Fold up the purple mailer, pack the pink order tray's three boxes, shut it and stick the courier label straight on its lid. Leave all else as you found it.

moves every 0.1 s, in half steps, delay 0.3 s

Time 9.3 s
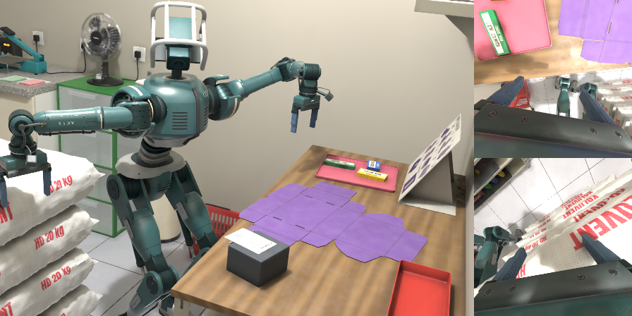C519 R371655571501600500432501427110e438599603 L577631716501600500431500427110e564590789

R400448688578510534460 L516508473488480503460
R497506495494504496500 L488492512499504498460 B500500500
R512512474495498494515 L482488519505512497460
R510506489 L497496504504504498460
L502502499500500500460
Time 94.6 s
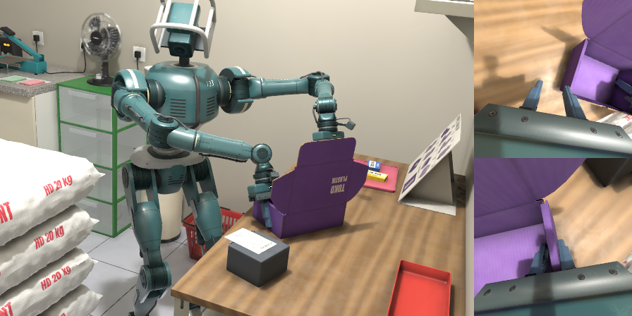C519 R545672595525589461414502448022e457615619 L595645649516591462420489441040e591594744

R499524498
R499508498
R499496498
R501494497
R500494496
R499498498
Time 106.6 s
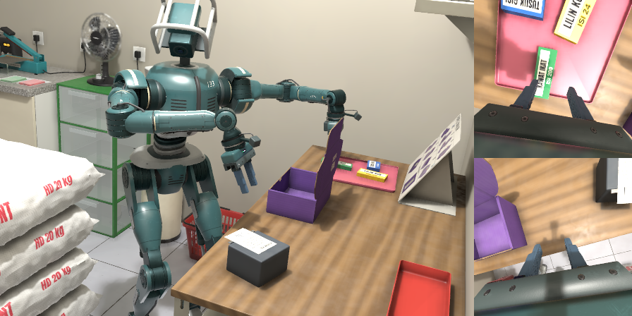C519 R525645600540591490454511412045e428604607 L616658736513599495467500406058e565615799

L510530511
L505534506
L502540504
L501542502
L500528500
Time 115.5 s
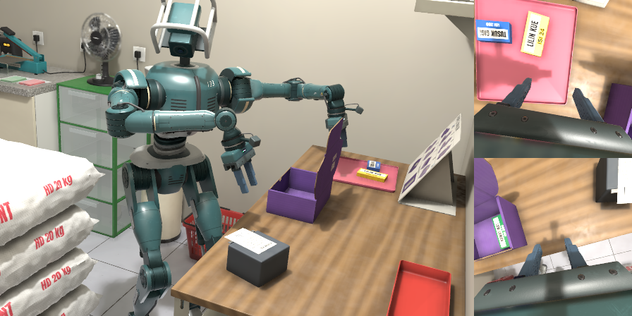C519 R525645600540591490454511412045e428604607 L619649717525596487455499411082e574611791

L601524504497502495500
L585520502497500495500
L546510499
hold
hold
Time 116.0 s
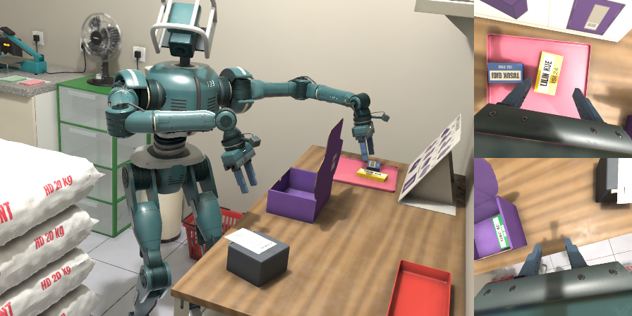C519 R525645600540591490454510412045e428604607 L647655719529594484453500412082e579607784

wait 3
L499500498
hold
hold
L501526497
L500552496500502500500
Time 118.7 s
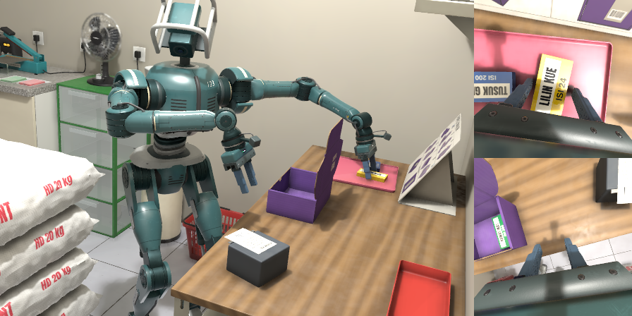C519 R525645600540591490454511412045e428604607 L651673718530594484453500412073e582606779

L500502500500500500490
L500478500500500500490
L502434499500500500490
L490406498
L471406498
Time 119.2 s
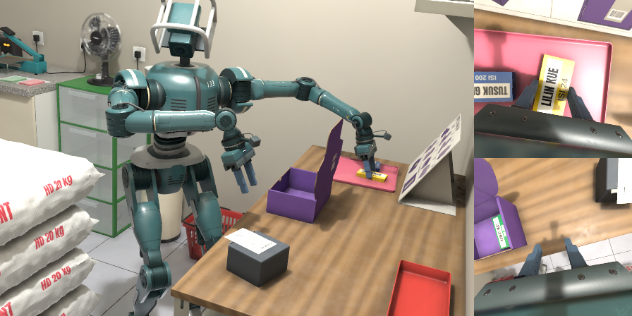C519 R525645600540591490454511412045e428604607 L650673718530594484453500412056e582606779

Re499500498 L446428497500498500500e485514525
L421456495e477522531
L405474496501498502500
L398480494501498502500
L397486493501498502500
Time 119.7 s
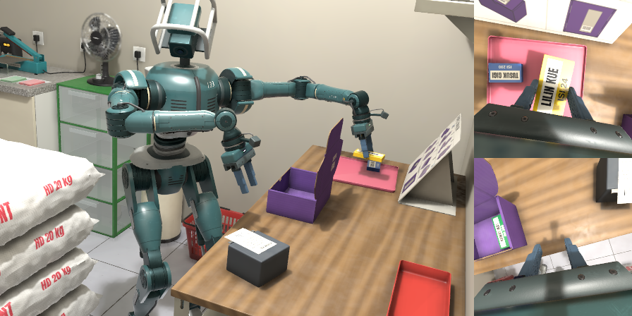C519 R525646600540591490454511412045e428604607 L642651718531594484453500412056e579607784

L397488488501498502500
L399488481501498502500e493512508
L402488470501498502500
L408492454499496503500
L418498437
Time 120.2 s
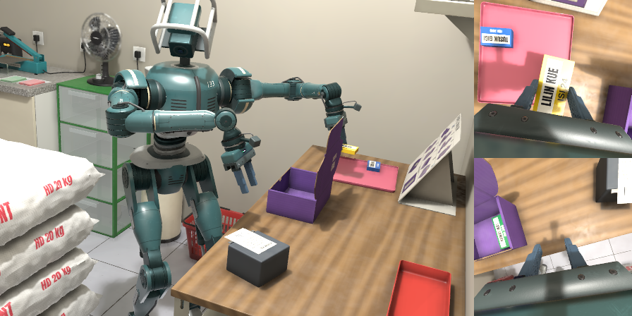C519 R525645600540591490454511412045e428604607 L614646715531594485455500411056e573611792

L430502425501498502500
L441504417501498502500
L452504410
L457506408500498500500
L459506407
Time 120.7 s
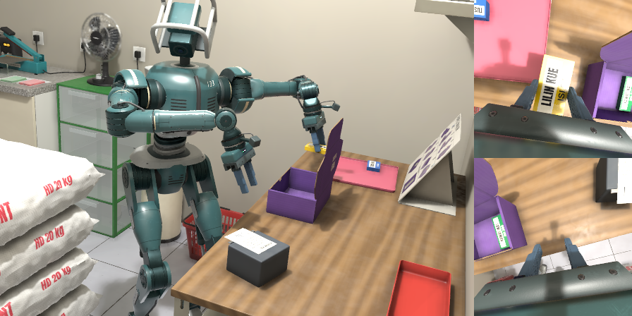C519 R525645600540591490454510412045e428604607 L592644699531594486458500409056e580606782

L461506408498498501500e519464394
L461504408498498501500
L461502406
L465520415500498500500
L475544432
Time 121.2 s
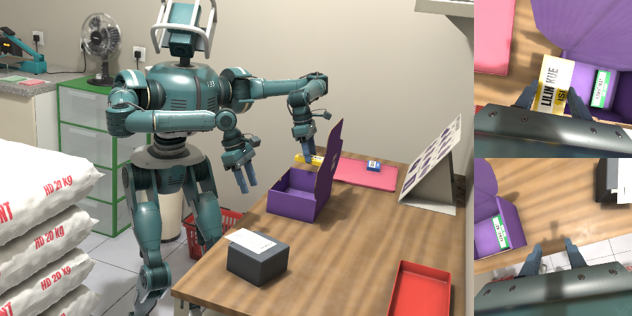C519 R525646600540591490454510412045e428604607 L582646675531594487460500408056e590596753

L489564457
L500572480498500501500
L505572496
L504566500
L503558501e499518494
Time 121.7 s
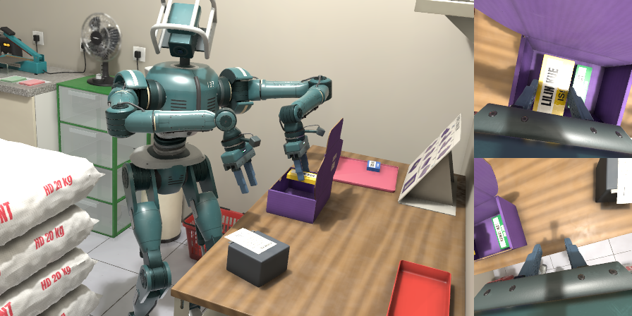C519 R525645600540591490454510412045e428604607 L574657654532594487461501408056e590594728

L503546501e500512496
L501528502
L501512502
hold
hold
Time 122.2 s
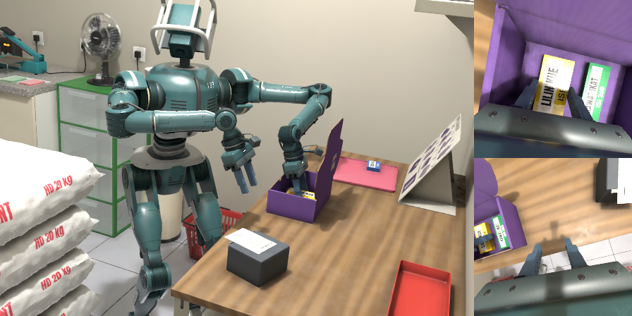C519 R525645600540591490454511412045e428604607 L575672653531594487461500408056e590601726

L500502500
L500502500501500502520
hold
hold
hold
hold
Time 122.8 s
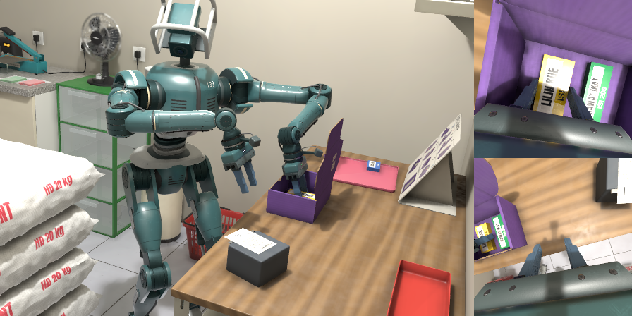C519 R525645600540591490454511412045e428604607 L575673653532594486461500408062e590601726

hold
L493478503
L480438509
L471410514
L470404516
L486418531502492499500
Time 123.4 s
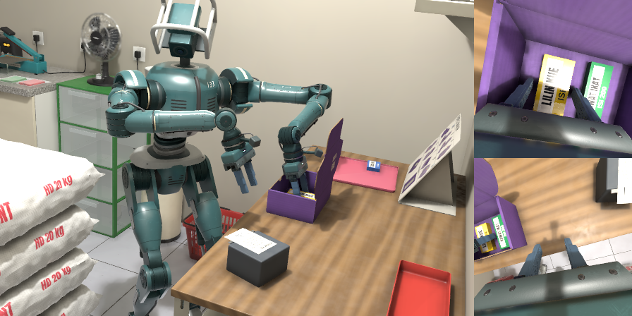C519 R525645600540591490454511412045e428604607 L575673654531594487461500408076e590601726

L508440556501480502500
L527462578500470504500
L541480587500466504500e504504584
L548492590502464504500e500512590
L549496592503464505500e494520591
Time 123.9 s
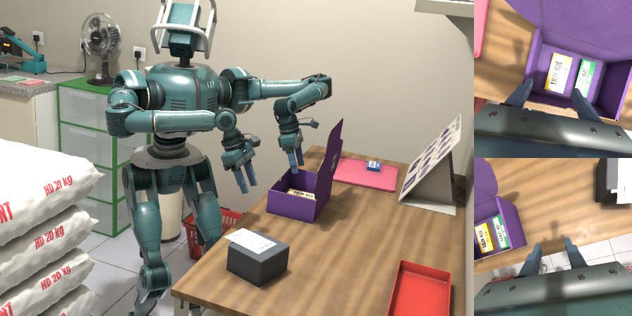C519 R525646600540591490454511412045e428604607 L570649662532594489468499405076e590593733

L548494590503464505500e489522595
L548492590500462504500
L549494587502462504500
L553496586502464504500
L559498583500464504500
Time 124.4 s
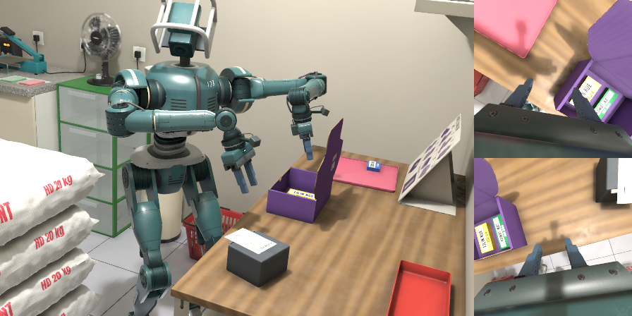C519 R525645600540591490454511412045e428604607 L581646685529596498498499400076e589597759

L563502579500462504500
L571504571499462503500
L576508564499462503500
L582512557499462503500
L585514551499462503500e493510508
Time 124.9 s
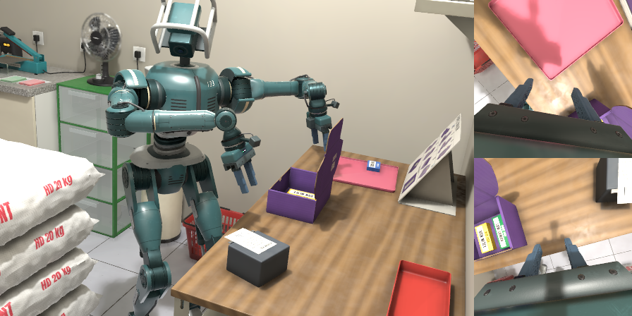C519 R525645600540591490454511412045e428604607 L597645711523597508537499407076e581606781

L587516545498464501500
L589518540498464501500
L590518537498464501500
L590518537496464502500
L590518537496466502500
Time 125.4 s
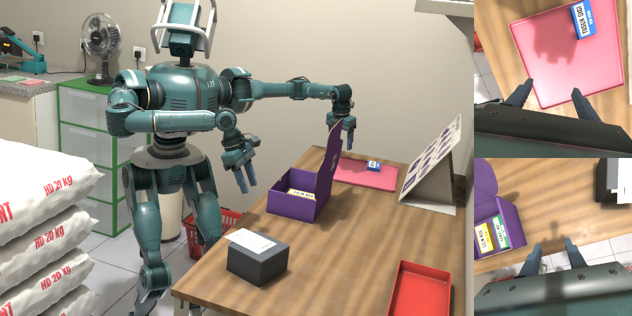C519 R525646600540591490454511412045e428604607 L617648726516598513565499424076e578609786

L592518537498466501500
L589518536498464501500
L587518535497466499500
L571514529497474499500
L537506514499486498500
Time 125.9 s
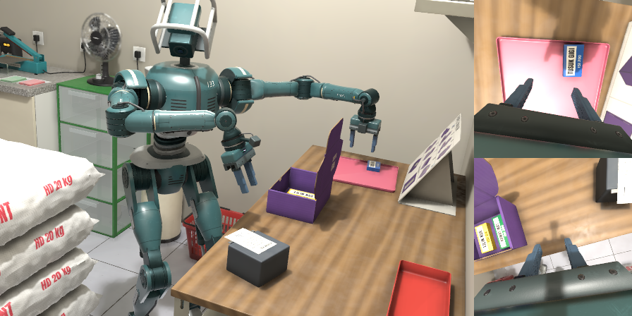C519 R525645600540591490454510412045e428604607 L642653738508599514587500451076e582605779

hold
hold
hold
L501500497
hold
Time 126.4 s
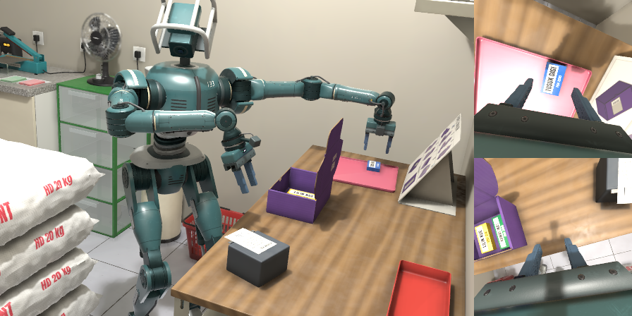C519 R525645600540591490454510412045e428604607 L658656746503599513596500473076e587603768

L501502497
L501502497
hold
hold
L502526499
L502552499
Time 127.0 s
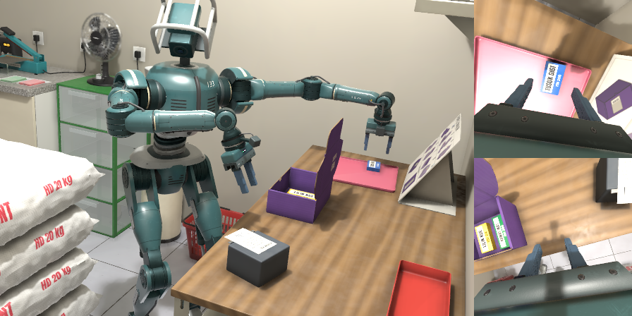C519 R525645600540591490454511412045e428604607 L659657745504599514596500472076e587603767

L503558501
L503552501
L500548500
L499540498
L500524500
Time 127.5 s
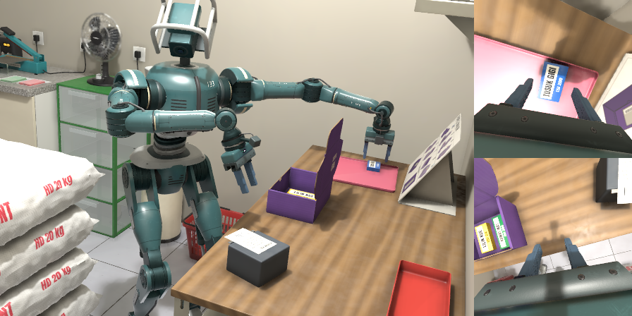C519 R525645600540591490454511412045e428604607 L659665745504599514596500472076e588605766

hold
hold
hold
hold
hold
L499500503
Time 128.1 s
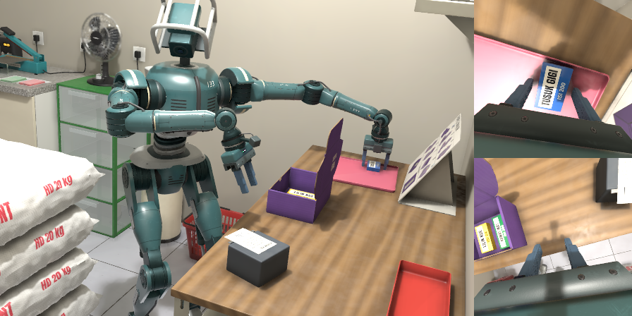C519 R525645600540591490454511412045e428604607 L659674745504599514596500472076e588606765

hold
L500498500
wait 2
L500500500498500501460
L500500500498500501460
L500500500500500500460
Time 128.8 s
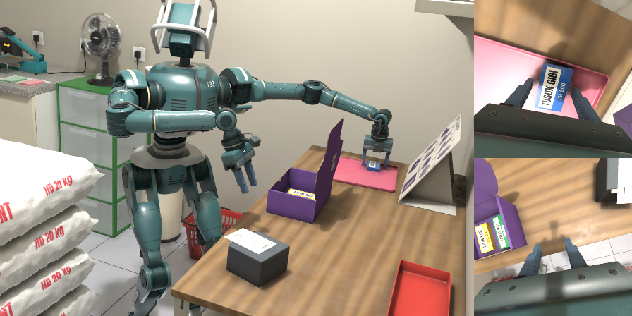C519 R525645600540591490454511412045e428604607 L659674745504599514596500472076e588606765

L500500500502500499460
L500500500500500500460
L500502500500500500490
L500494500500500500490
L500456500500502500490
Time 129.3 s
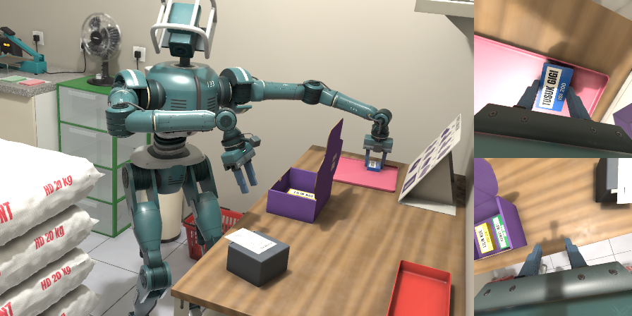C519 R525645600540591490454511412045e428604607 L659674745504599513596500472052e588606765

L497416499
L481404491500508500500
L461416483501514502500
L438444471501524502500
L417468464501532502500
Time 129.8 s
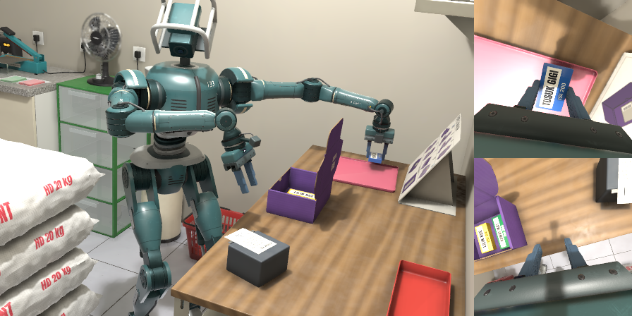C519 R525645600540591490454511412045e428604607 L658661745505599513596499471050e587605767

L406482460501536502500
L405488458501538502500
L405488458499538503500
L404488459499536503500
L403490457501536502500
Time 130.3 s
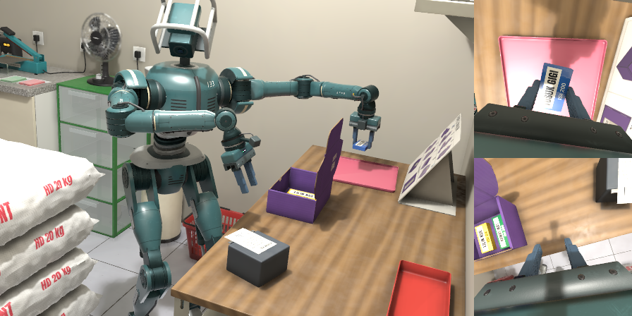C519 R525645600540591490454511412045e428604607 L638649736508599512584499446050e582605780

L406490454499538503500
L408490450499538503500
L410492445501540502500
L417496435502540504500
L426498426500540504500
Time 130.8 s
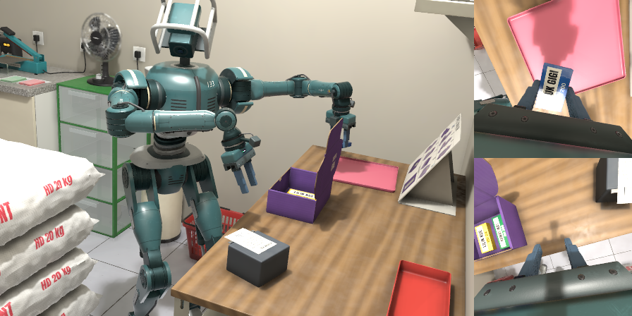C519 R525645600540591490454511412045e428604607 L615646725512599508563499422050e578607787

L435500418499540503500
L442502414500540500500
L450504411500538500500
L456504406499538503500e525466416
L462504403499538503500e520452416
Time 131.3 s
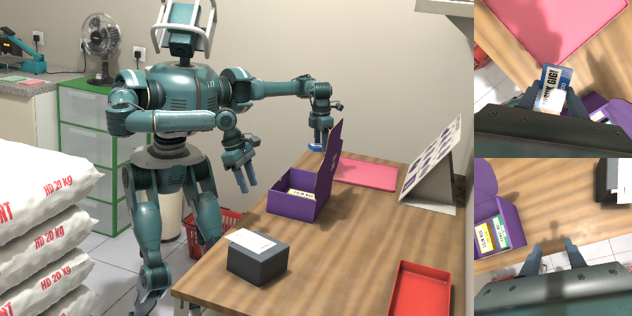C519 R525645600540591490454510412045e428604607 L593645703514599504525500403050e583604777

L464504404497536499500e513460410
L462506405498536501500
L463508402498536501500
L464512404498536501500
L468520411500534500500
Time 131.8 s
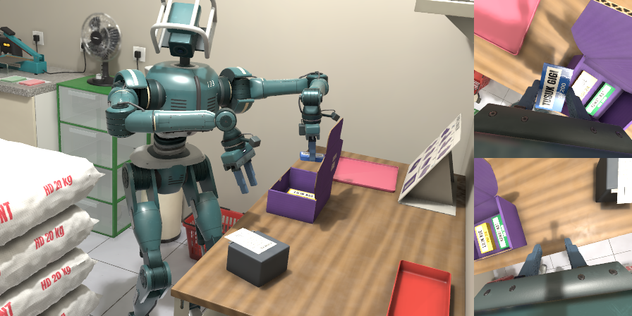C519 R525646600540591490454510412045e428604607 L583646679514599499493500400050e590595753

L480546439499522498500
L496570469497512499500
L504574489e501520493
L505564497
L504550500
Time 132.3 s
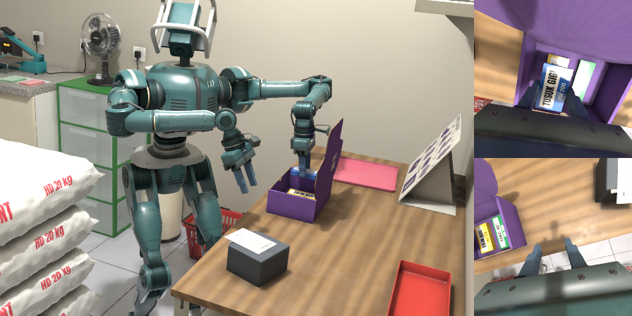C519 R525645600540591490454511412045e428603607 L574652655513599496463501407050e590594729

L501540502
L501522502
L500506500
hold
hold
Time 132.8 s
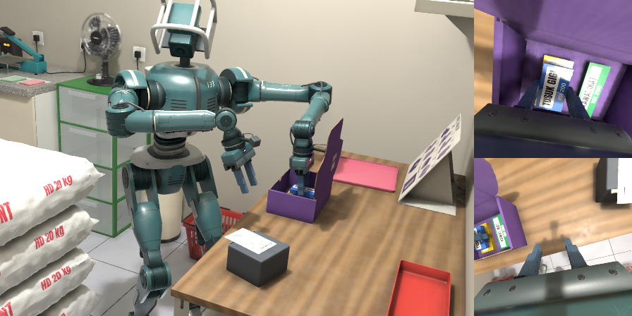C519 R525645600540591490454511412045e428604607 L575669654513599495461500408050e590599727

R453500500499512503500 L500500500500500500514
R405500500500524504500 L500494500
R387498500501528506500 L495458503
R389500499499528507500 L488424503
R390500501499528507500 L485412500499502503500
R389500499499528507500 L476414496494504505500
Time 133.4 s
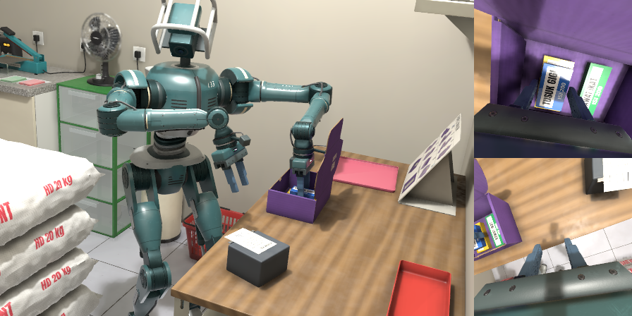C519 R515645600538592486446509416045e419603606 L575669654513599494461500408063e590600727

R389500499502528508500 L458430480483512515500
R388500501502530508500 L438450462471522522500
R390500501502530508500 L431466455464526528500e502502514
R388500501503528507500 L427474452463526530500
R388500501503528507500 L427476452464526532500
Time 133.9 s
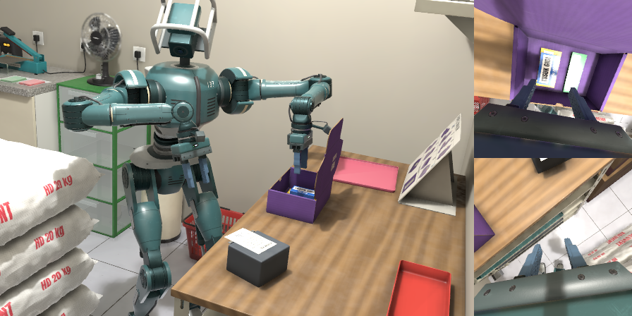C519 R484645599527593476425505434045e394602609 L568647652507599487457491410064e590593730

R397500502501526506500 L427476452468526535500
R436500501500516504500 L426476455469528537500
L430476460470526534500
L461486474481514520500
R500500500501500502500 L489496492
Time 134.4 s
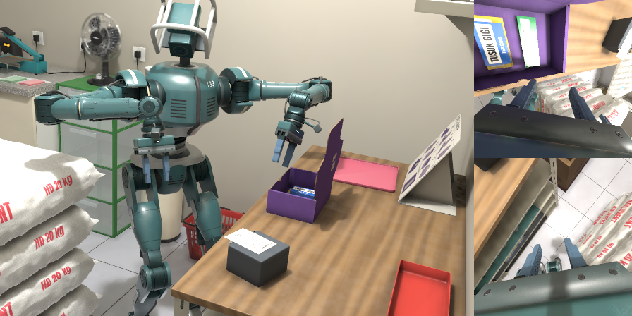C519 R454645599515595472410501456045e372602620 L548639639473587458445450433064e591597732

L497498499
hold
R502500499
B501499506
B501498517
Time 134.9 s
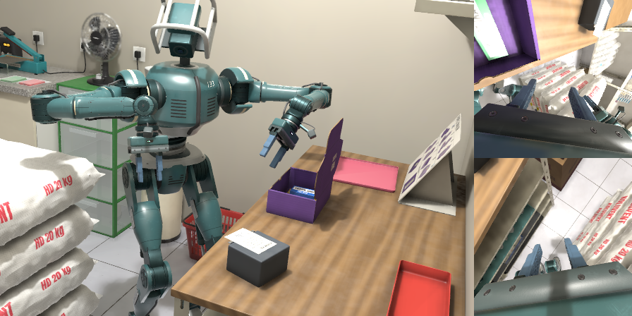C519 R451645599513595472409500458045e370603621 L539636633455574450447433448064e591602730

B502497529
B504496539
B505495549
B506494557
B506494564
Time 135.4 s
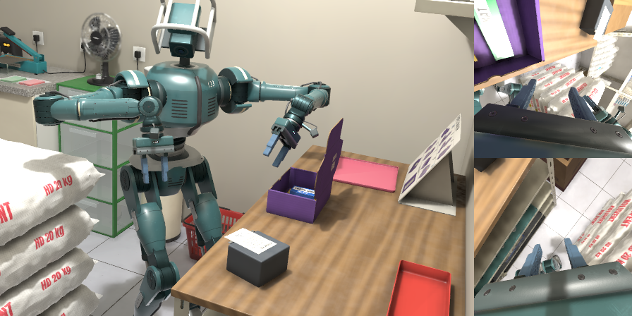C519 R457645598514595472411500454045e375603616 L543635636457574448449433446064e590602736

B507493570
B507493574
B507493576
B507493575
B507493573
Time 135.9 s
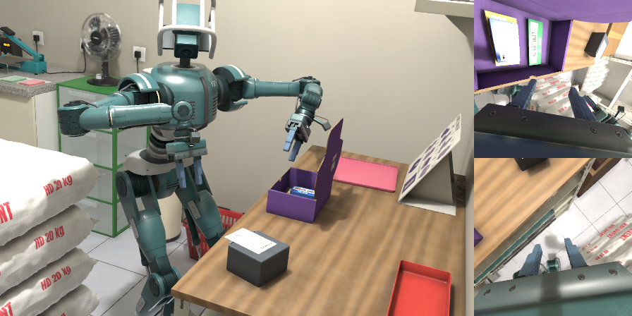C519 R485645596520595476424500435045e401603595 L560635653470574440463433436064e583602761

B507493569
B506493564
B506494557
B505495548
B504496538
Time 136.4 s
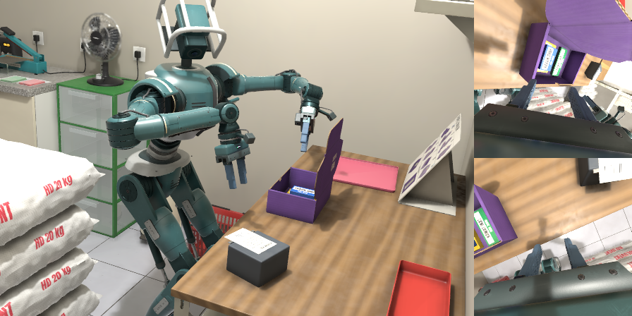C519 R519645604526595483446500416045e439603578 L574635679489574434483433428064e566602789

B502497528
B501499517
hold
hold
hold
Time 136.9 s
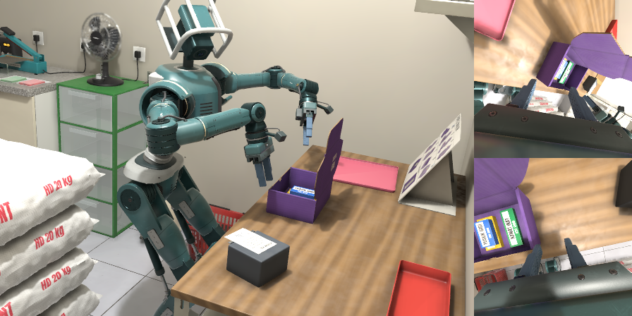C519 R538645612528595488461500408045e463602574 L580636696500574433496433426064e552602803

hold
hold
R540502506497500493500 L523506492
R580504511493500485500 L545514483
R596508513492500484500 L555518481
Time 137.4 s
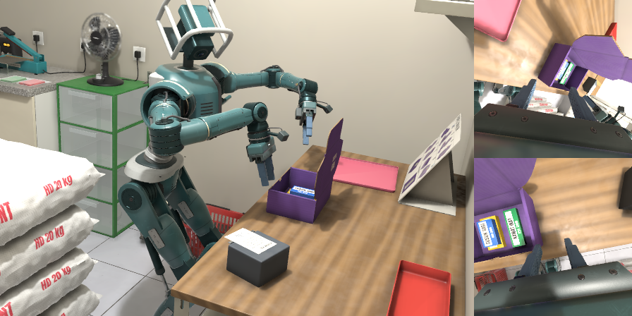C519 R539645613528595488462500408045e464603574 L580636698501574433497433426064e552602804

R594510512494500483500 L550516483
R580524507496500486500 L529508491
R567540497495500489500 L508502498500500500500
R549550492 L500500500
R533554489
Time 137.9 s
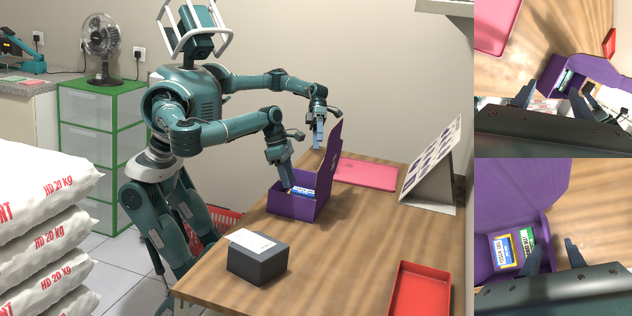C519 R558647616539591484462500408045e479604577 L590639694500574433497433426064e556604798

R525554488
R524550489
R515530493
R505510497
hold
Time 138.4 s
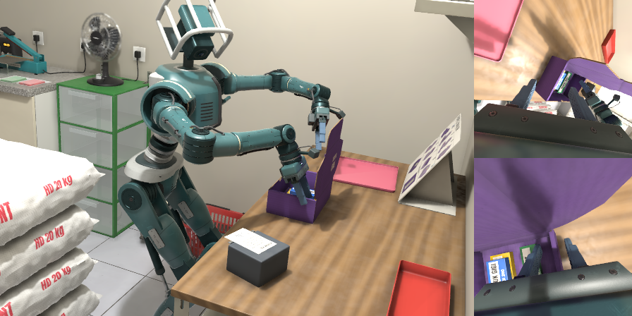C519 R571660614543588482462500408045e486610580 L591639694500574433497433426064e556604797

hold
R498500501500500500460 L500500500500500500460
R498500501500500500460 L500500500500500500460
R500500500500500500460 L500500500500500500460
R500500500500500500466 L500500500500500500460
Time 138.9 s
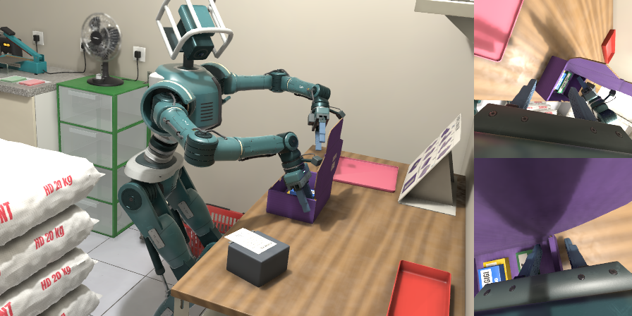C519 R573664613543588482462500408045e487611581 L591639694500574433497433426064e556604797

L500500500500500500460
hold
hold
hold
hold
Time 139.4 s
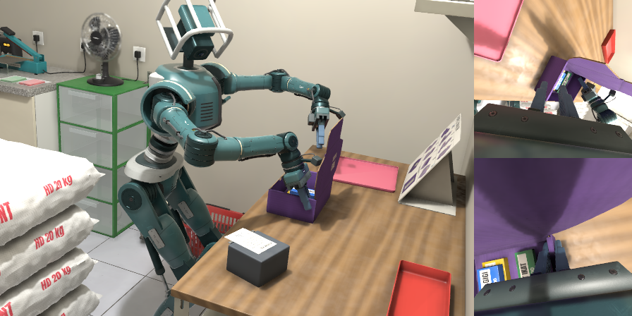C519 R573664613543588482462500408010e487611581 L591639694500574433497433426019e556604797

hold
L507502497498500501500
R500502500 L541506483489500510500
L576508469480498518500
L591510460477498522500
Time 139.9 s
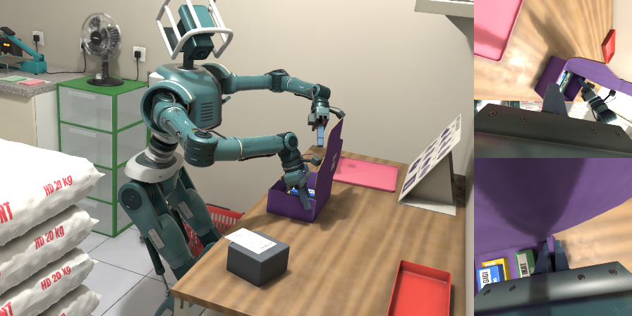C519 R573664613543588482462500408009e487611581 L592639694500574433497433426000e556604797

L587510455479498521500
L553510442483498515500
L514510432488498508500e512512439
Re503494501 L486506442495498503500
L471502465
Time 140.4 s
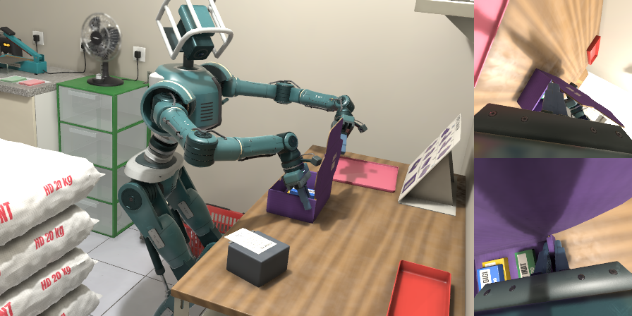C519 R573664613543588482462500408009e487611580 L611641684489560421510421439000e562613781

L462500498502498499500
L456500523504498498500
L450494525506498495500
L446490516511496490500
L444488502516494486500
